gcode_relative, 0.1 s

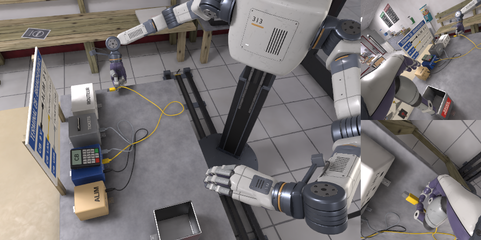R 289 -579 864, 70 65 -31, -21 -23 -95, 0, tips 18 35 107, 19 50 109, 7 45 62, -10 44 55, -22 42 50. L 652 92 1179, -11 -33 -94, -2 94 -33, 96, tips 15 12 123, 21 -106 124, 4 -106 125, -13 -107 122, -28 -104 102. Base. Camera 976 84 1774, -58 -26 -77, -47 88 6

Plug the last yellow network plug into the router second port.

T1 G91 G1 X4.8 Y-5.8 Z-1.8 A-0.2 B-0.2 C-0.2 S0.0
